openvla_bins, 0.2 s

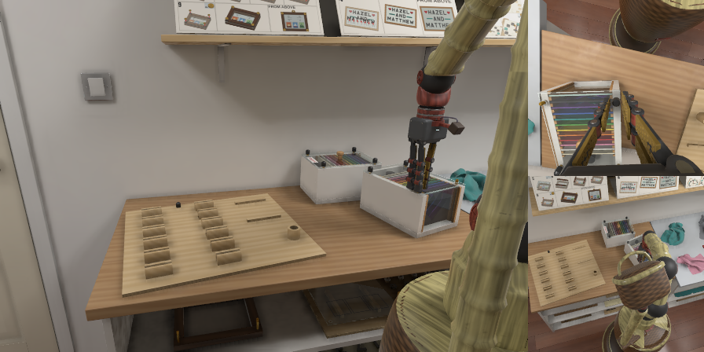R 426 18 954, 0 94 33, -89 15 -43, 24. Base. Camera 487, 0 -95 -32

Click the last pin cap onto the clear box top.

124 113 124 127 129 130 46 128 128 128
